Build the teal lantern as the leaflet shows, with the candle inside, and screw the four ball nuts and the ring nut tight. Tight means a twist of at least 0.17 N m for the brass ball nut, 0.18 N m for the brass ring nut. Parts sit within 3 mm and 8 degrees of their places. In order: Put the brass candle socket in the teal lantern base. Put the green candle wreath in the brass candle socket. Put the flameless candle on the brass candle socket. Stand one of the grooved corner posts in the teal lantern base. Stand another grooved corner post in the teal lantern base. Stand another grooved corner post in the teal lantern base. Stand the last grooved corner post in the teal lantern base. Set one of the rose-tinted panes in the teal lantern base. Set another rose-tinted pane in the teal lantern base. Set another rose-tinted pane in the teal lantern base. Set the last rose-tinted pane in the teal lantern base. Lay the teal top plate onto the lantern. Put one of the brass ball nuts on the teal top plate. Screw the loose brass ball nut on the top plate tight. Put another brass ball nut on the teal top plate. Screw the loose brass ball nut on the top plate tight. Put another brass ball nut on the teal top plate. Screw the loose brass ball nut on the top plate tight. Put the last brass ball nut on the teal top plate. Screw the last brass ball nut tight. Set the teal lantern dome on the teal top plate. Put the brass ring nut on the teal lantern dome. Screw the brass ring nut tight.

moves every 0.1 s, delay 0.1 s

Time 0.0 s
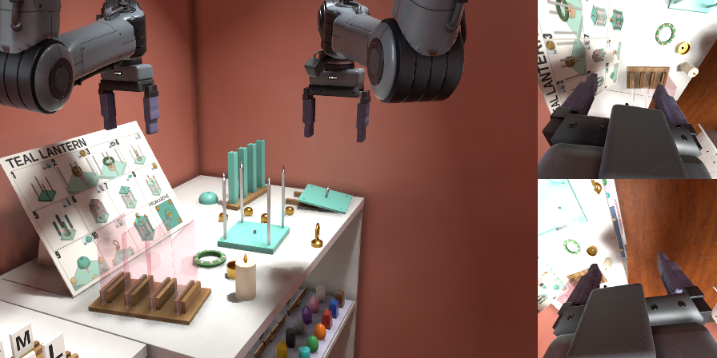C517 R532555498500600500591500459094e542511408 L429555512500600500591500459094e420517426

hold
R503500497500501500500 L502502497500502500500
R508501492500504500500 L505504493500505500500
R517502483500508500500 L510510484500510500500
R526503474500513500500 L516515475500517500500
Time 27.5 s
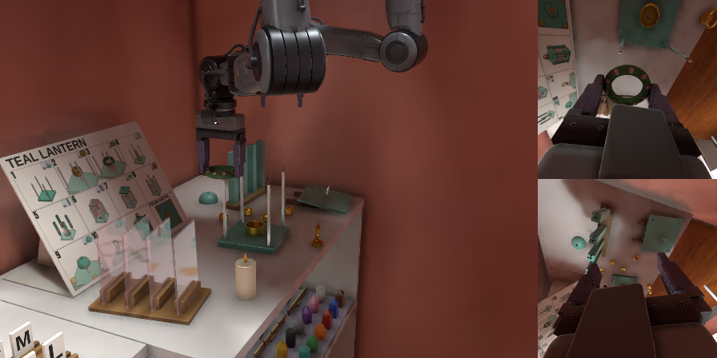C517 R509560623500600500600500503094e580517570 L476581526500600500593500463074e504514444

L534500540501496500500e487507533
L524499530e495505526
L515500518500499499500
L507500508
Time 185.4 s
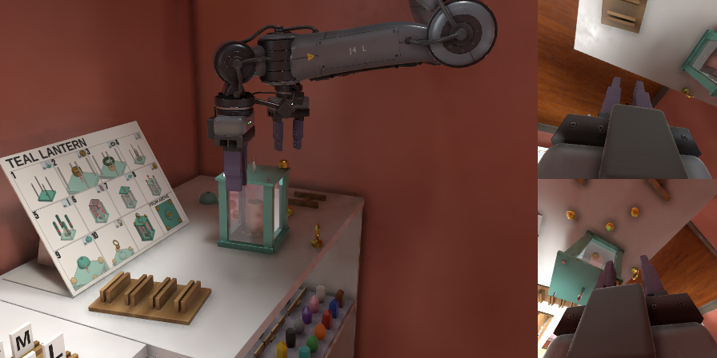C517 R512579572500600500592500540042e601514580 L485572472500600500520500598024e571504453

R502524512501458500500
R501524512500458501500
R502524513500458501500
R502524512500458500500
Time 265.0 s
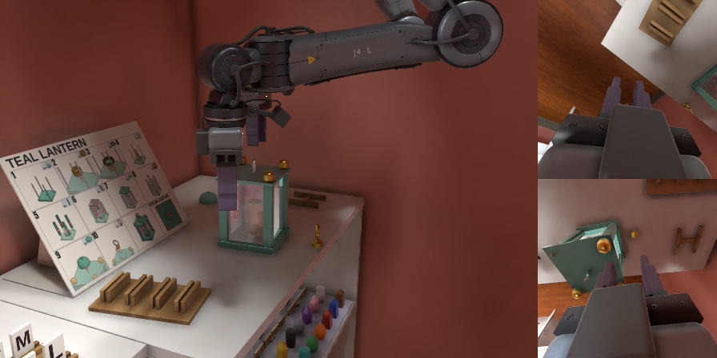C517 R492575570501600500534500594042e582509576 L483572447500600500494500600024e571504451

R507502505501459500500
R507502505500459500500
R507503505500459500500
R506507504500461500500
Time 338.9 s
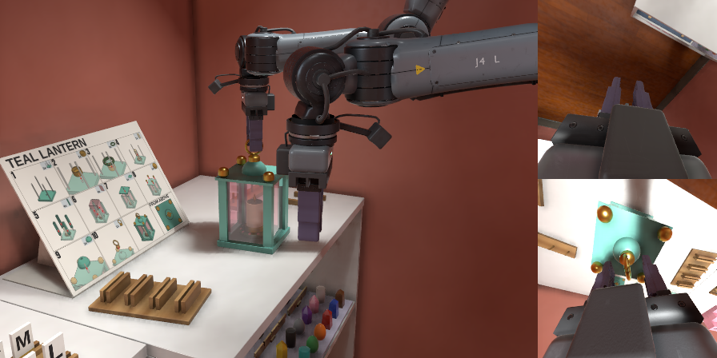C517 R491572546500600500514500401048e568509526 L514572418500600500520500598024e600504399

hold
R500500500500476500500
R500500500500451500500
R501500500500443500500
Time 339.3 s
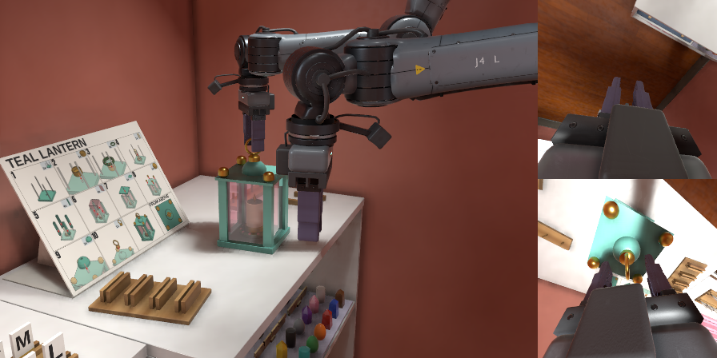C517 R491572546500600500529500404056e569510526 L514572418500600500520500598024e600504400

R500500500500443501500
R500499500499444501500
R501500501500444500500
R500500501500444500500
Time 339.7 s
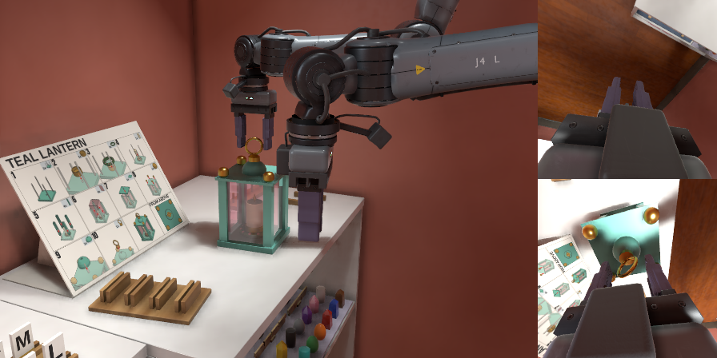C517 R491572546500600500592500462056e575512528 L514572418500600500520500598024e600504400

R500500500499444500500
R500499500500443500500
R500500500500444501500
R500501500499444500500
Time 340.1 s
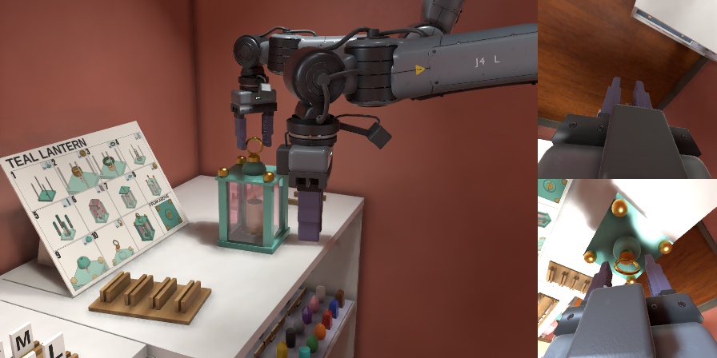C517 R491572546500600501582499557056e579514529 L514572418500600500520500598024e600504400

R499500500499444500500
R499499500500444501500
R500500500500444501500
R500500500500443500500
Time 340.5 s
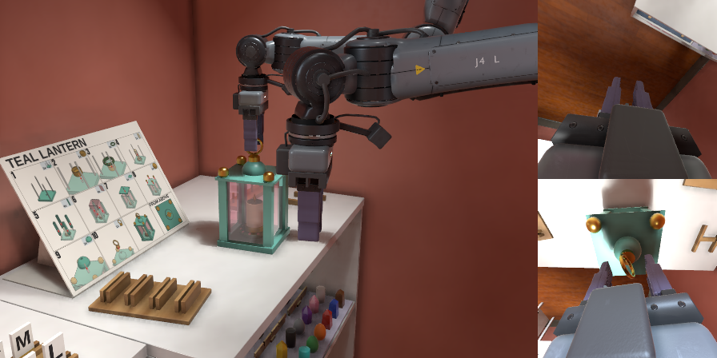C517 R491572546499600500509500600056e580514529 L514572418500600500520500598024e600504400

R500500500500443500500
R500500500500444500500
R500500500500444500500
R500500500500444500500
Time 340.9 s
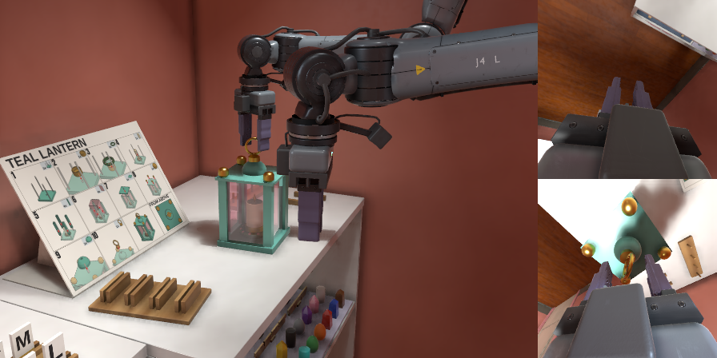C517 R491572546499600500429499570056e579514530 L514572418500600500520500598024e600504400

R500500500500443500500e487494507
R500500500500443500500
R499500501500444500500
R500500500500444499500
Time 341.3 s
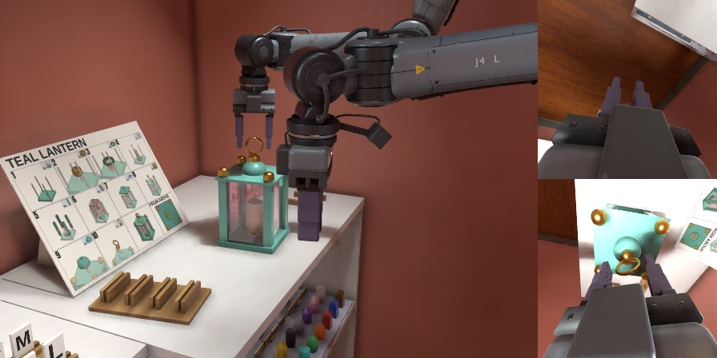C517 R491572546499600500401499490056e574512533 L514572418500600500520500598024e600504400

R500499500500444499500e490494507
R500500500499444500500e497498502
R501501499499444500500e499500500
R500500500500444500500e499500499
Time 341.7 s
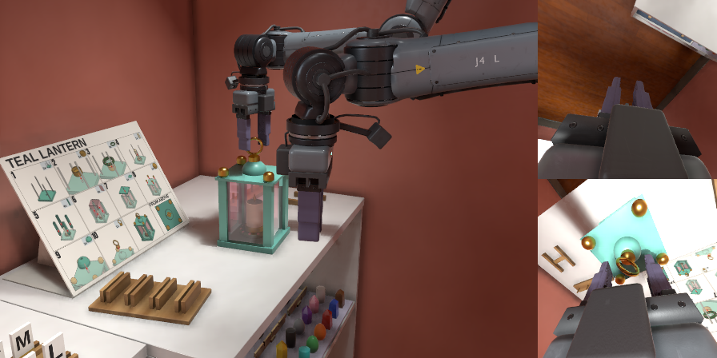C517 R491572546500600500436500424056e571509536 L514572418500600500520500598024e600504400

R499500500500446500500e499500500
R500500500500461500500
R501500500500478500500e499499502
R500500500500490500500
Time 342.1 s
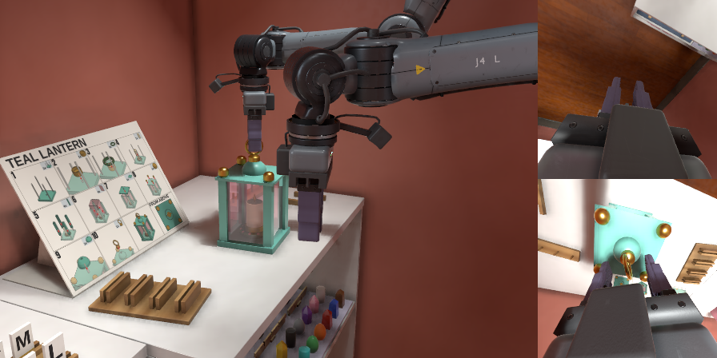C517 R491572546500600500509500400056e570509537 L514572418500600500520500598024e600504400

hold
hold
hold
R500499500500500500460
R500499500500500500460
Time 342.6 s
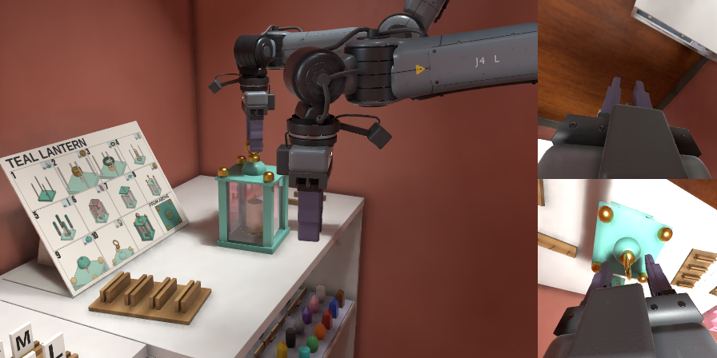C517 R491572546500600500515500401056e570509537 L514572418500600500520500598024e600504400

R500500500500500500460
hold
hold
R500500500500500500460
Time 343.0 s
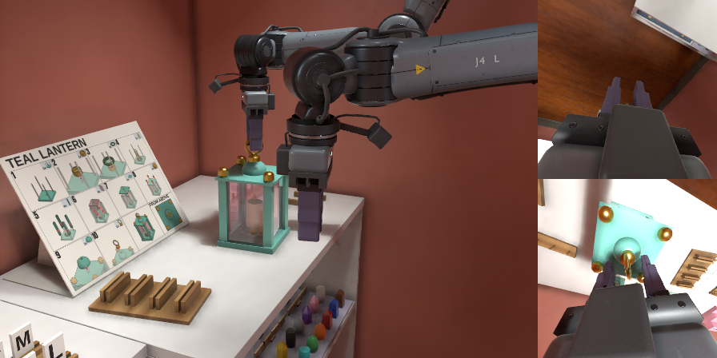C517 R491572546500600500515500401038e570509537 L514572418500600500520500598024e600504400

R500500500500500500469
hold
hold
hold
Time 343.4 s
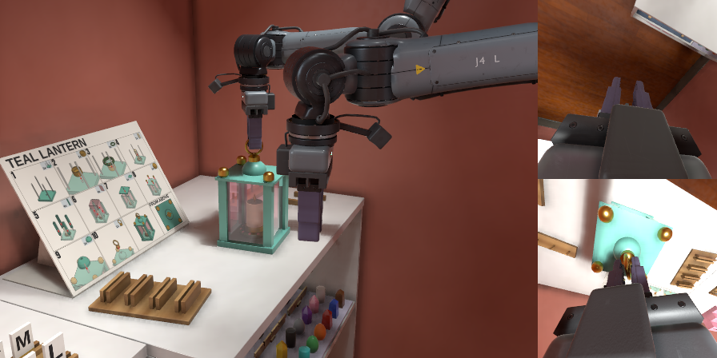C517 R491572546500600500515500401016e570509537 L514572418500600500520500598024e600504400

hold
hold
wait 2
R499501500500525500500
R499501500500550500500
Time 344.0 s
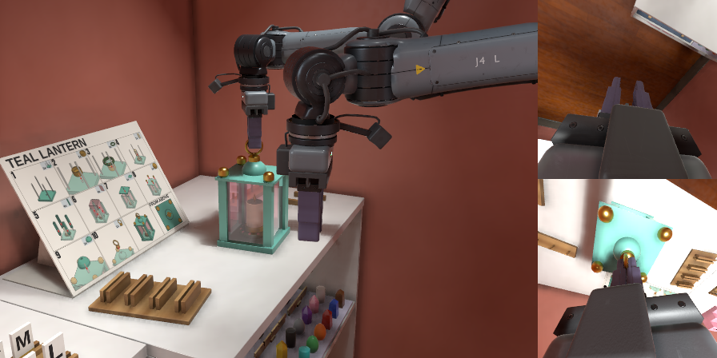C517 R491572546500600500510500400005e570509537 L514572418500600500520500598024e600504400

R500501500500557500500
R500501501500558500500
R500501501500558500500
R500501501500558500500
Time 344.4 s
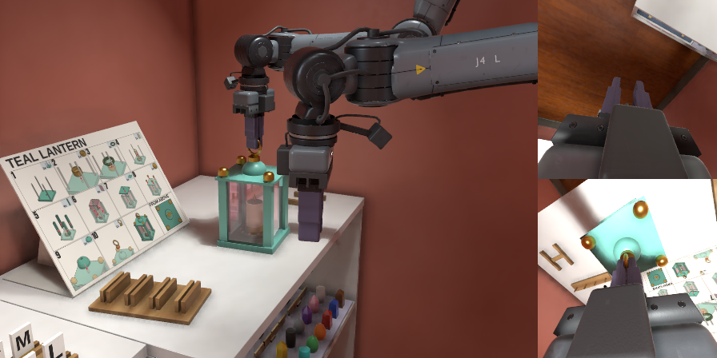C517 R491572546500600500438500421005e575512532 L514572418500600500520500598024e600504400

R500501501500558500500
R500501501500558500500
R500501501500558500500
R501501501500557500500
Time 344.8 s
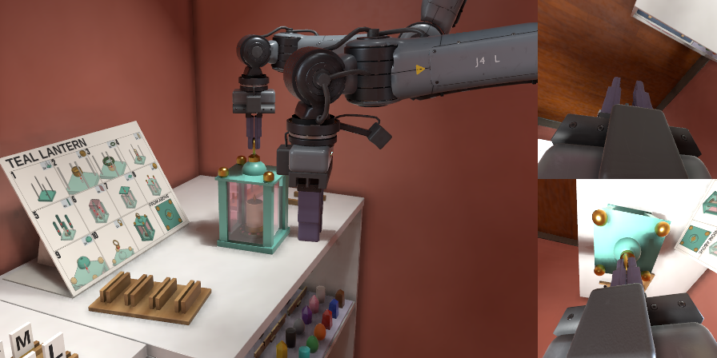C517 R491572546500600500400500509005e579513530 L514572418500600500520500598024e600504400

R501501501500557500500
R501501501500557500500
R501501501500557500500
R501501501499557500500
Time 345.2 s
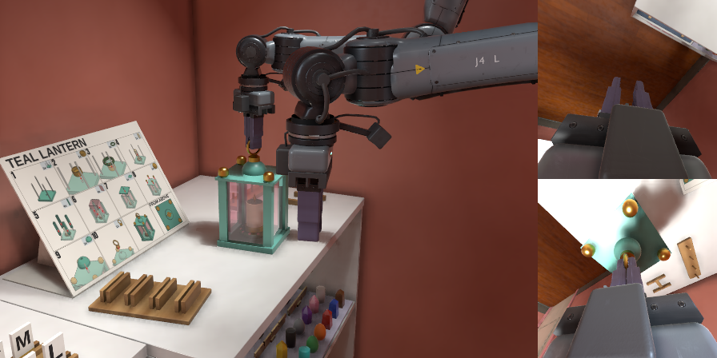C517 R491572546499600501444499583005e580514529 L514572418500600500520500598024e600504400

R502501500499557500500
R502501500500557500500
R502501500500557500500
R502501500500557500500
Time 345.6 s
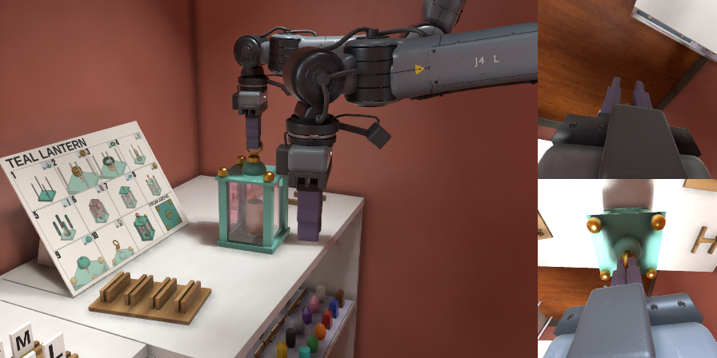C517 R491572546500600500530500595005e579514529 L514572418500600500520500598024e600504400

R502501499500557499500e487496498
R501501499500557499500
R501502499499557500500
R501502499499557500500
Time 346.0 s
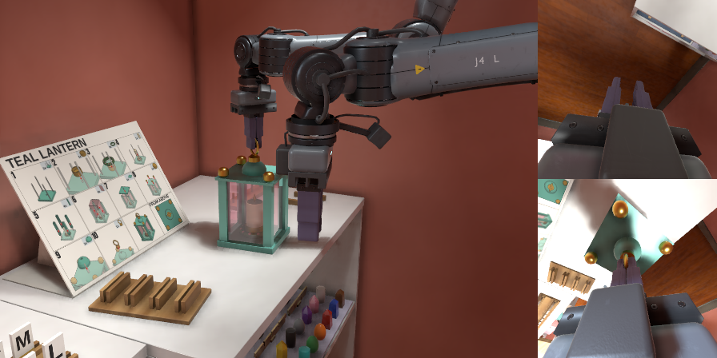C517 R491572546500600501593500537005e575512528 L514572418500600500520500598024e600504400

R501502499499556499500
R501502499499556499500e487494494
R500502498499557500500e493497495
R500502499500557500500e498499497
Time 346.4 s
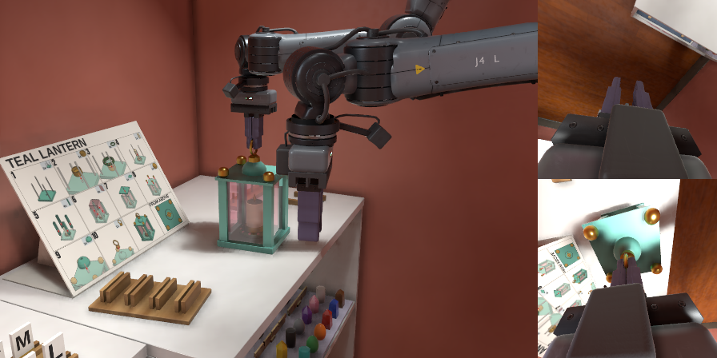C517 R491572546500600500588500452005e569509526 L514572418500600500520500598024e600504400

R500502499500557500500e500500498
R500502499500557500500e500500498
R500502499500557500500e500500498
R499502499500553500500e500500498
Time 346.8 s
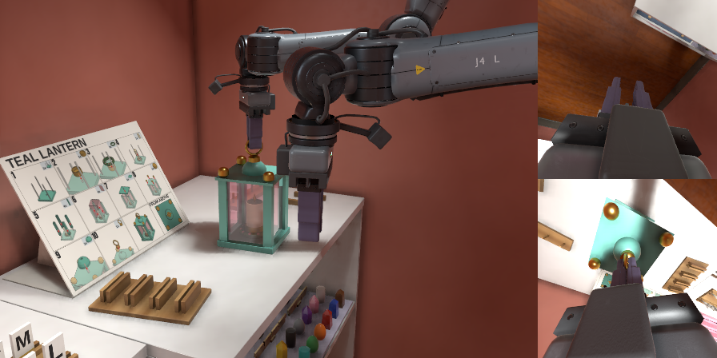C517 R492572546500600500518500402005e568509526 L514572418500600500520500598024e600504400

R499502499500539500500
R499502500500523500500e500500498
R499502500499510500500
hold
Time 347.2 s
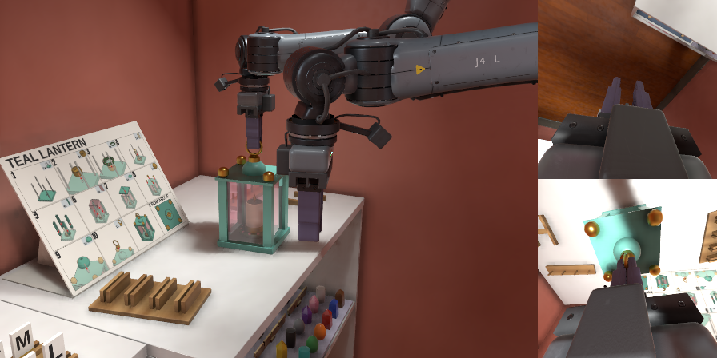C517 R492572546500600500468500405005e568509526 L514572418500600500520500598024e600504400

R499502500500501500500
hold
R499502500500501500540
R499502500500501500540
R499502500500500500540
R499502500500500500540
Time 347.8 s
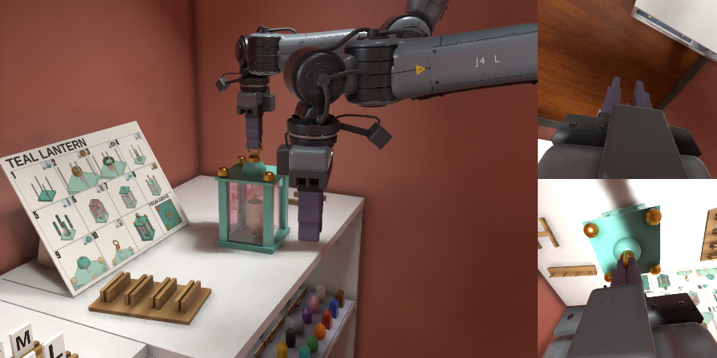C517 R491572546500600500466500406006e569509526 L514572418500600500520500598024e600504400

R499501500500500500540
R500499499500500500532
R500500500
hold
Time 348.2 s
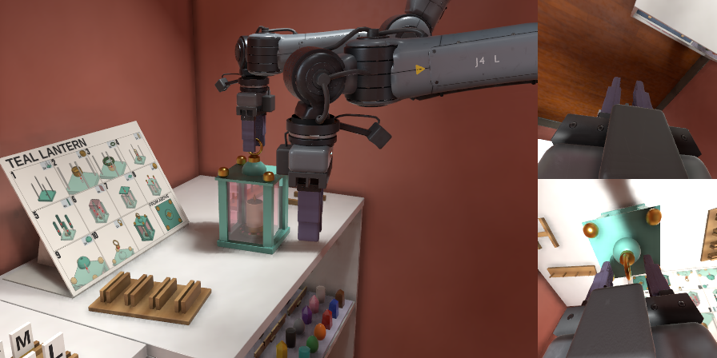C517 R491572546500600500466500406056e568509525 L514572418500600500520500598024e600504400

hold
hold
R500494500500494500500
R500488500500487500500
R499479501500477500500
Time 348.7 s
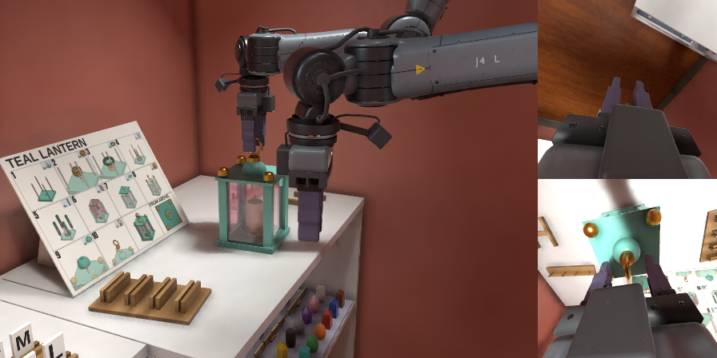C517 R491571546500600500470500405056e569509526 L514572418500600500520500598024e600504400

R499471500500468500500
R500471495500463500500
R501476488499461500500
R501485477499460500500
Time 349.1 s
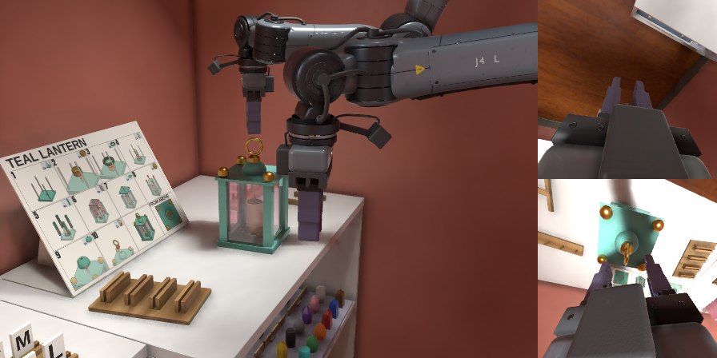C517 R491560545500600501515501401056e572510538 L514572418500600500520500598024e600504400

R500493469500460500500
R499497463500461500500
R498498463499461500500
R499499464499460500500
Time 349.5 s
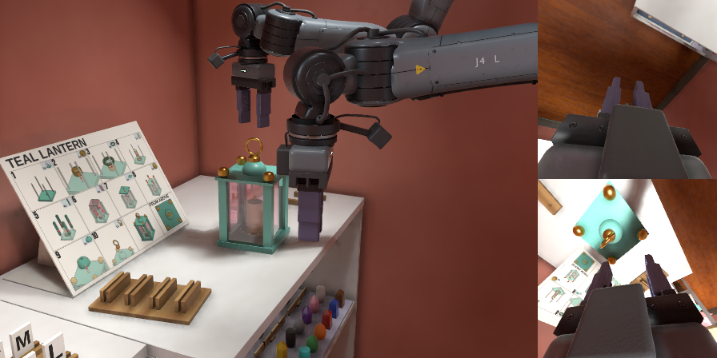C517 R491556535500600501564500423056e575511536 L514572418500600500520500598024e600504400

R499499463500461500500
R499498464500463500500
R499498467499465500500
R500499477499474500500
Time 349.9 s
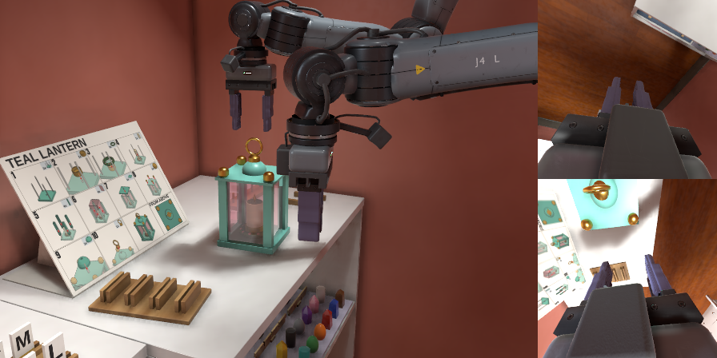C517 R491555516500600501598500481056e576512530 L514572418500600500520500598024e600504400

R500500485500485500500
R499500493500493500500
hold
R500500501
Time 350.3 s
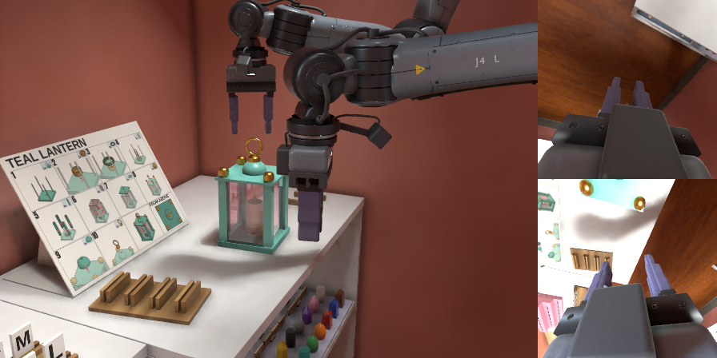C517 R491555508501600500600499509056e576512527 L514572418500600500520500598024e600504400

hold
hold
hold
hold
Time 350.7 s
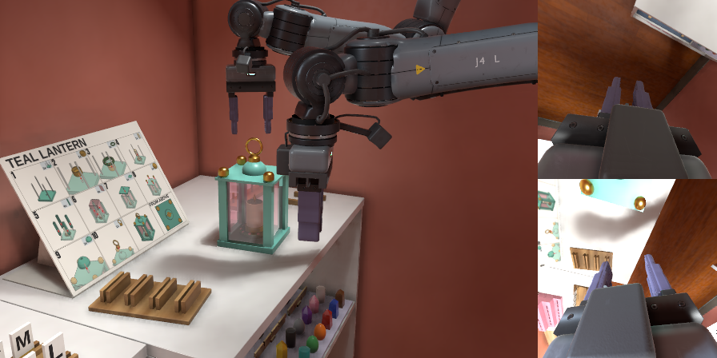C517 R491555509501600500600499509056e576512527 L514572418500600500520500598024e600504400

hold
hold
hold
hold
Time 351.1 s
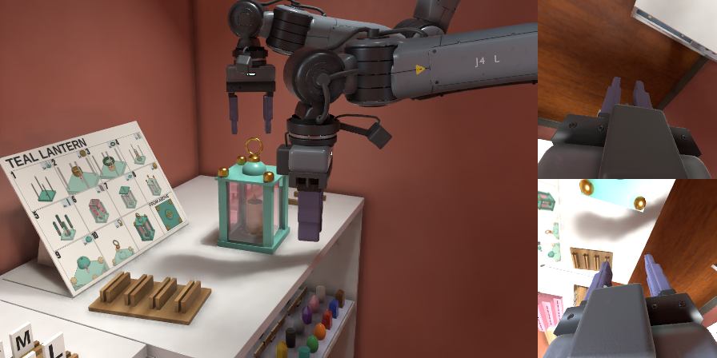C517 R491555509501600500600499509056e576512527 L514572418500600500520500598024e600504400

hold
hold
hold
hold
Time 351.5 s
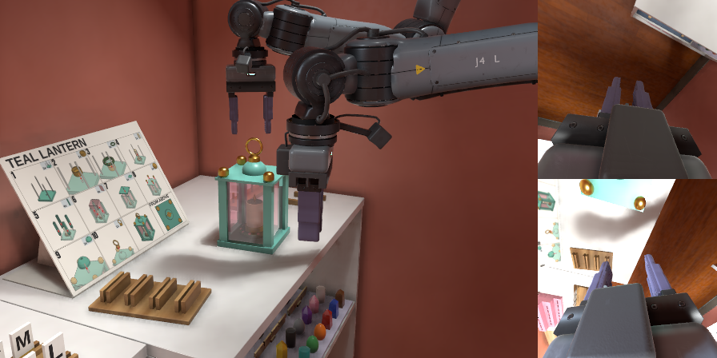C517 R491555509501600500600499509056e576512527 L514572418500600500520500598024e600504400

done
